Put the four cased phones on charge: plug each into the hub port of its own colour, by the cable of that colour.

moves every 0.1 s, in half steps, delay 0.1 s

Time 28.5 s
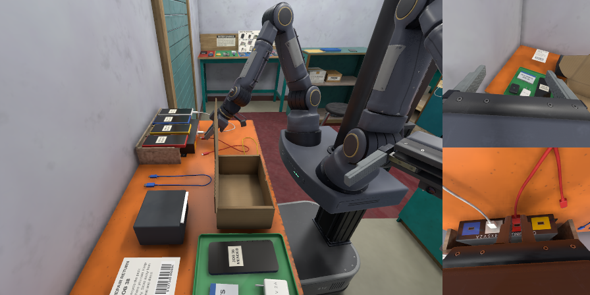C533 R483614446439579500500500400015e555505477 L553552295413533463463505593110e614497386

hold
hold
R496500501
R489502502
R487500504
R489500502
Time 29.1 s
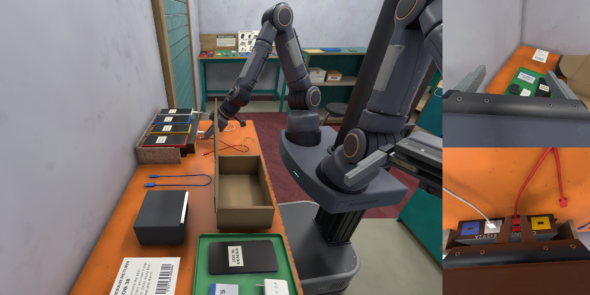C533 R482614446439579500500500400015e554505477 L553552295413533463463505593110e614497386

R492500501
R490498500
R489498502
R488498502
R484498501
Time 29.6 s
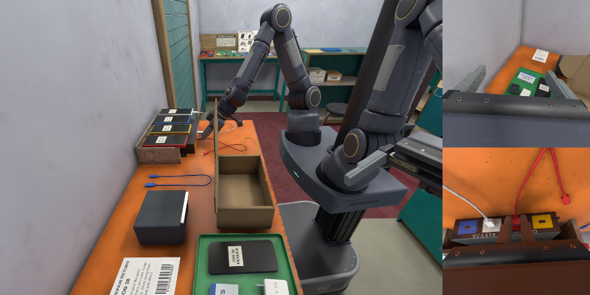C533 R479614446439579500500500400015e553506476 L554552295413533463463505593110e614497386

R480498501
R475498502
R473498502
R477496502
hold
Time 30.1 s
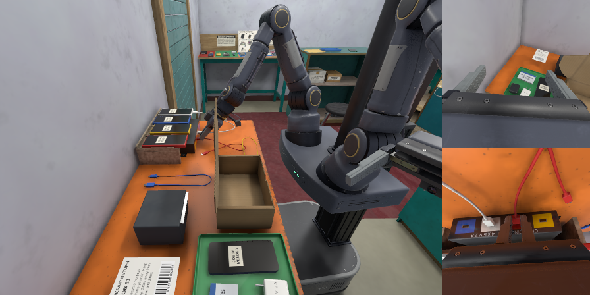C533 R478614446440580500500500400015e552506476 L554552295413533463463505593110e614497386

hold
R488496502
R496496501
R502496500
R508496501
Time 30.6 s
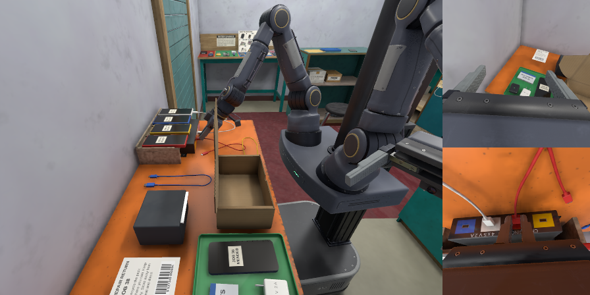C533 R478614446440580500500500400015e552506476 L554552295413533463463505593110e614497386

hold
R508498501
hold
hold
R502498500500500500500
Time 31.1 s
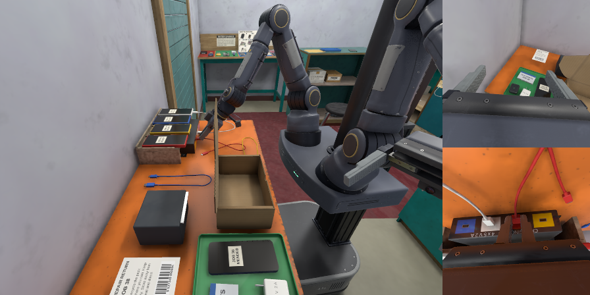C533 R478614446438579500500499400015e552506476 L553552295413533463463505593110e614497386

hold
hold
hold
R502498500
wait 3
R502498500500500500510
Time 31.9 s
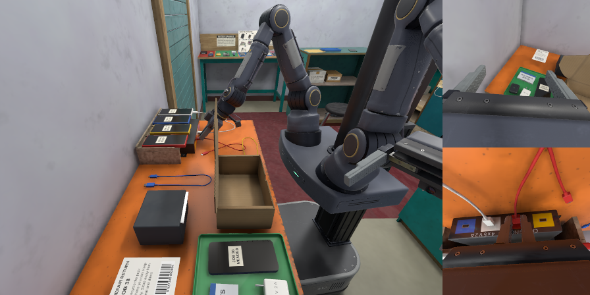C533 R478614446438579500500500400015e552506476 L553552295413533463463505593110e614497386

hold
hold
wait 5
R502500502
hold
hold
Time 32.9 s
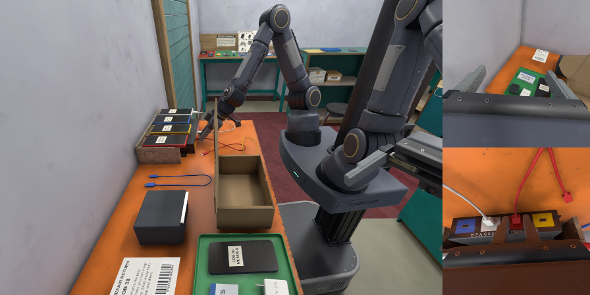C533 R478614446439579500500500400025e552506476 L553552295413533463463505593110e614497386

R504496501500500500503
R518482501
R532464501
R542440501
R547424500
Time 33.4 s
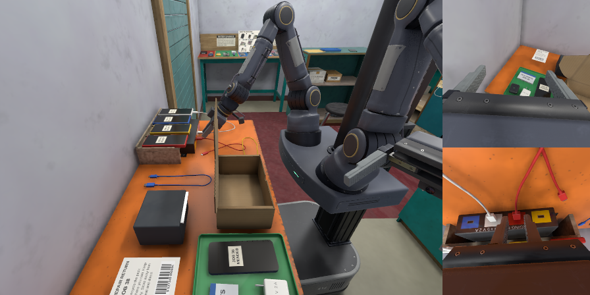C533 R482609447439579500500500400028e556504478 L553552295413533463463505593110e614497386

R541422495501494496500
R531428487503486492500
R513456470505470485500
R502482454506454477500
R495498446507446471500
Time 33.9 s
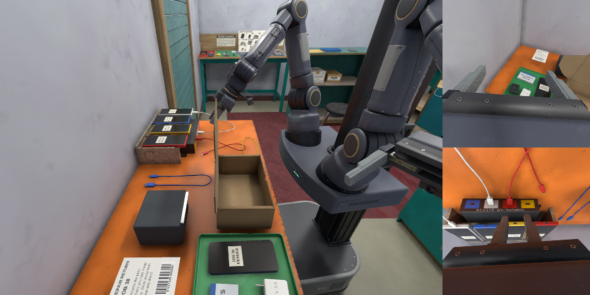C533 R490592442446584493516501401028e571500489 L554552295413533463463505593110e614497386

R495500444509442471500e442522505
R496504449511442473500
R496514453512446476500
R497542467509464483500
R498566486
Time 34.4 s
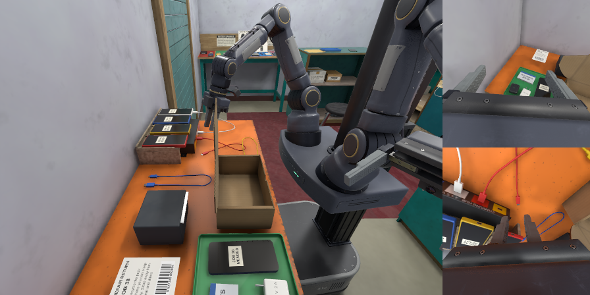C533 R488595428476595481561500421028e556506489 L553552295413533463463505593110e614497386

R499560496500496500500
R500540498
R500518500
hold
hold
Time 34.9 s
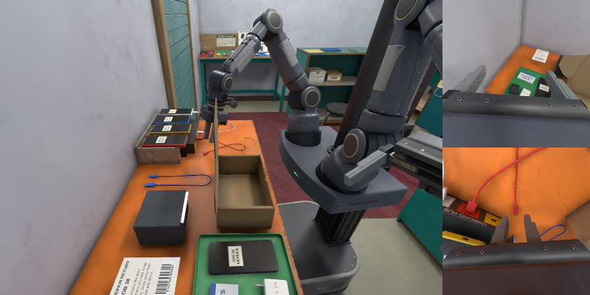C533 R487606427478596481564500423028e548510486 L553552295413533463463505593110e614497386

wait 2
R498514498500504500500
R493530495500506500500
R489546490500508500500
R486552489500510500500
R489544490
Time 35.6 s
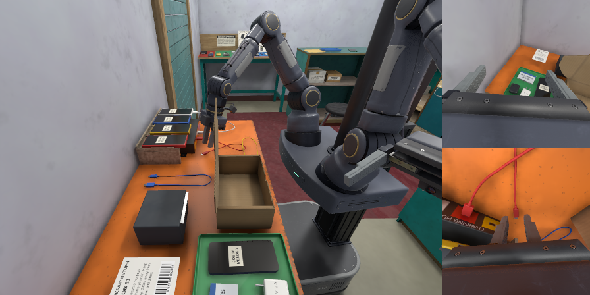C533 R486612425477596482561500421028e544512482 L553552295413533463463505593110e614497386

R495528495
R498512500
hold
hold
R502498500500500500472
hold
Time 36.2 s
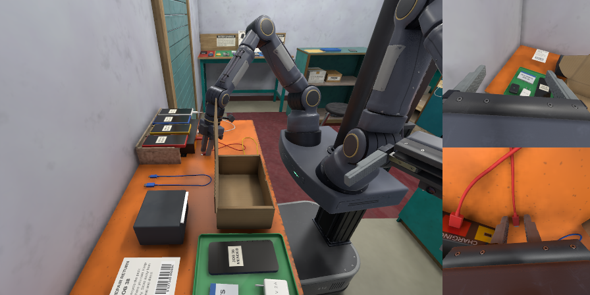C533 R484620424477596483559500419028e540515479 L553552295413533463463505593110e614497386

hold
hold
hold
hold
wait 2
R502476502500502500500
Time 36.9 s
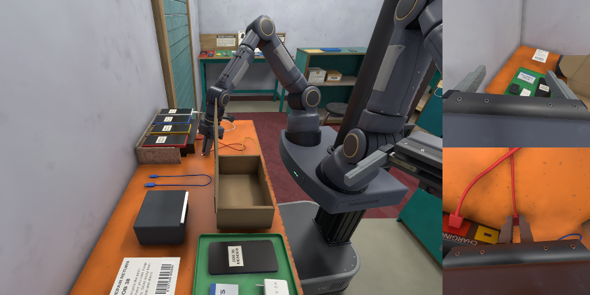C533 R484620424477596483559500419011e540515479 L553552295413533463463505593110e614497386

R504448503500506500500
R504418501500520500500
R502400500500536500500
R498390498500546500500
R497396495502550500500
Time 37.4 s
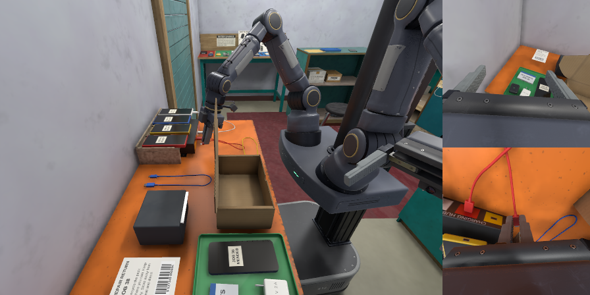C533 R484604424474596486546499411011e548509480 L553552295413533463463505593110e614497386

R494430485502554500500
R490468474500554500500
R481526479500536500500
R471564489500520500500
R474564498e461524479
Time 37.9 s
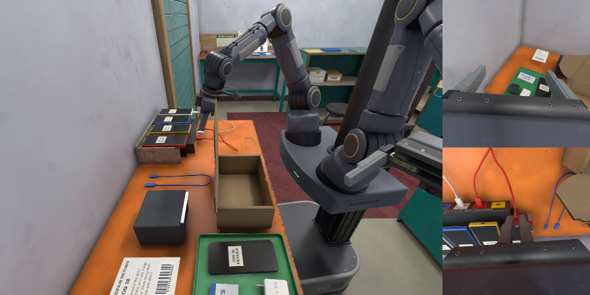C533 R481591420471596499503500400011e551507471 L554552295413533463463505593110e614497386

R482538501
R493518503
R500506502
hold
hold
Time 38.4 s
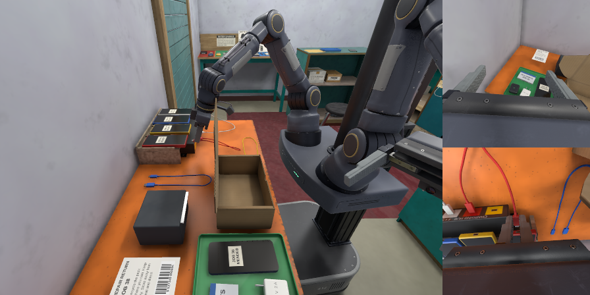C533 R477601419471596500500500400011e545510468 L553552295413533463463505593110e614496386

R494498499
R486498498
R484500499
R486498500
R488498500
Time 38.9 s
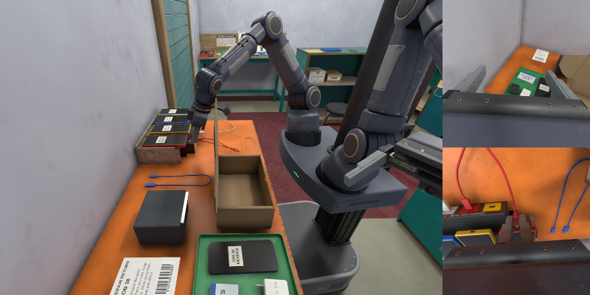C533 R474601419471596500500500400011e543512467 L553552295413533463463505593110e614496386

R490498500
R491498503
R489498502
R488498502
R488498502
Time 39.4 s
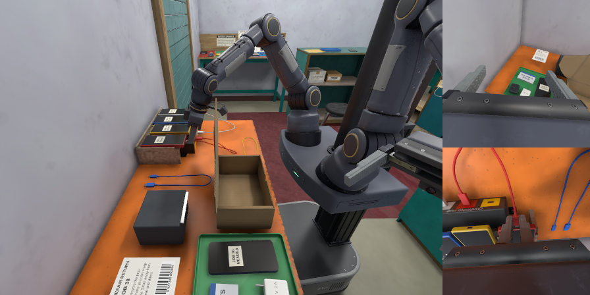C533 R470601419471596500500500400011e542513466 L553552295413533463463505593110e614496386

R490498500
R490498500
R488498502
R484498501
R482498501
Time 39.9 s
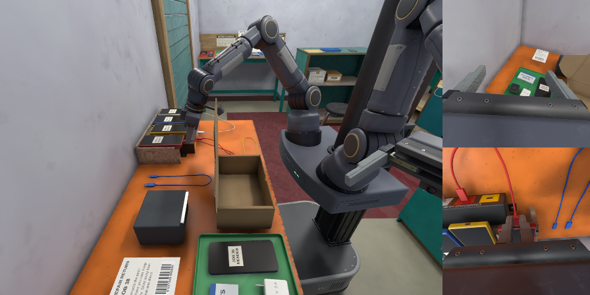C533 R468601419472596500500500400011e540515465 L554552295413533463463505593110e614496386

R482498501499500504500
hold
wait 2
R490498500
R496498501
R502498500
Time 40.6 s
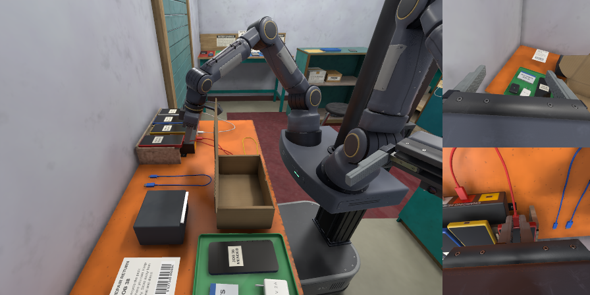C533 R467601419473596500499500400011e539515465 L554552295413533463463505593110e614496386

R506498501
hold
R506498501
hold
R504498501
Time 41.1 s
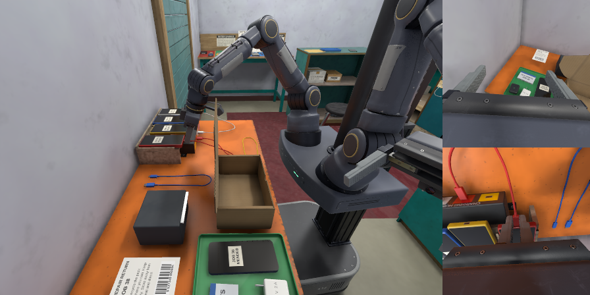C533 R468601419471596500500500400011e540514466 L553552295413533463463505593110e614496386

hold
hold
hold
R502498500500500500510
hold
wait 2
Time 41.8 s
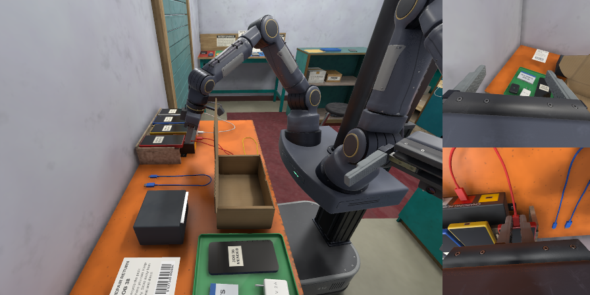C533 R468601419471596500500500400020e540514465 L553552295413533463463505593110e614496386

hold
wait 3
R508478503500498500506
R517458509500494500500
R538450529499476504500
R558456550499456506500
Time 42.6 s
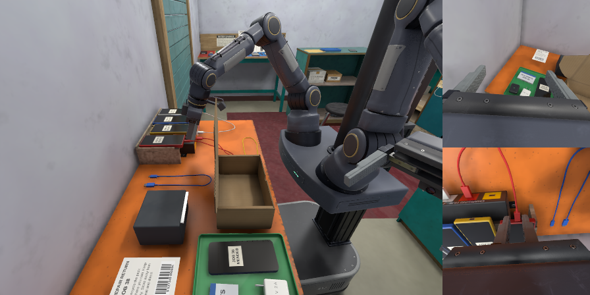C533 R470596420471596499504500400023e542512467 L553552295413533463463505593110e614496386

R573474559497442506500
R580494556497434506500
R587502539497432508500
R596502518495430505500
R602502497495432505500
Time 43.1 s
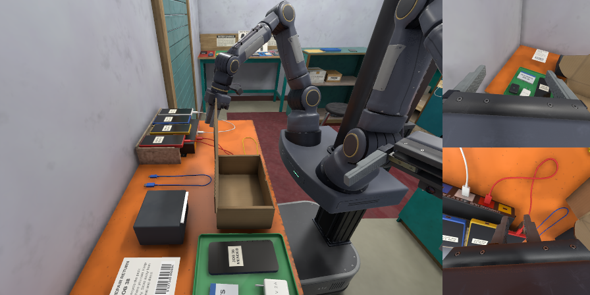C533 R491592433471593479557500418027e560504490 L553552295413533463463505593110e614496386

R605502481495432505500
R598502462495432503500
R587502442493430503500
R579506426491430503500
R568516422494436501500
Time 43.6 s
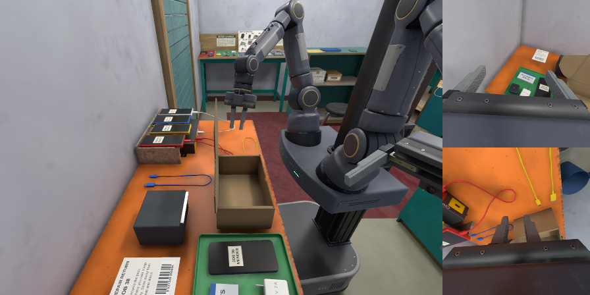C533 R517592423487590460595500469027e571502498 L554552295413533463463505593110e614496386

R547544439496456499500
R525568462496476499500
R509562483
R503542492
R502520498
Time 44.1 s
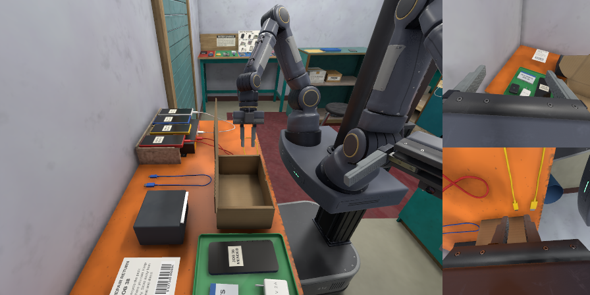C533 R525605411499589454600500497027e557507494 L553552295413533463463505593110e614496386

hold
hold
hold
R501512494500496500500
R500528486500494500500
R500544478500492500500
